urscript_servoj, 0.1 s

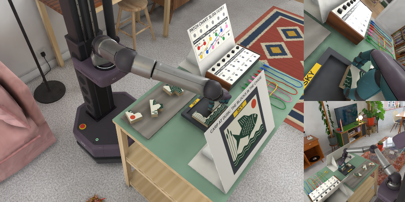R joints 19 65 57 56 -13 66 -74, 657 161 794, -1 2 -100, 2 100 2, 55, tips 16 12 124, 24 81 125, 6 82 125, -10 43 56, -22 41 51. Torso joints 497. Base. Camera 955 -614 1725, -43 48 -76, 74 68 1
servoj([0.3393, 1.1308, 0.9942, 0.9812, -0.2286, 1.1563, -1.2989])
rq_move(110)
set_thumb([0.016, 0.012, 0.124])
set_index([0.024, 0.081, 0.125])
set_middle([0.006, 0.082, 0.125])
set_ring([-0.010, 0.043, 0.056])
set_little([-0.022, 0.041, 0.051])
set_torso([0.497])
set_base([0.000, 0.000, 0.0000])

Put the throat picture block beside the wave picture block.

servoj([0.3273, 1.1420, 0.9892, 0.9715, -0.2317, 1.1502, -1.2995])
rq_move(149)
set_thumb([0.016, 0.026, 0.123])
set_index([0.023, 0.074, 0.125])
set_middle([0.006, 0.075, 0.124])
set_little([-0.021, 0.041, 0.051])
set_base([0.000, 0.000, 0.0001])
